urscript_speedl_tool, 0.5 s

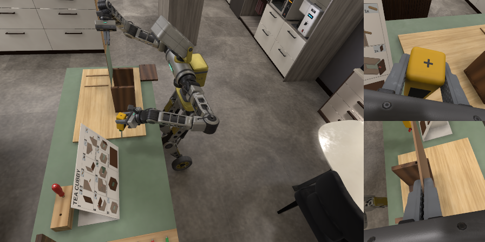R -359 719 1143, 13 68 -72, -99 0 -17, 2. L -233 907 737, -84 47 26, 30 0 95, 42. Base. Camera 2019, 8 77 63, 99 -11 0

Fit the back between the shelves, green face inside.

speedl(in_tool([0.001, -0.018, -0.001, 0.00, 0.00, 0.00]), a=5) # right
rq_move(255) # right
speedl(in_tool([0.000, 0.000, 0.000, 0.00, 0.00, 0.00]), a=5) # left
rq_move(181) # left
set_base([0.000, 0.000, 0.000])
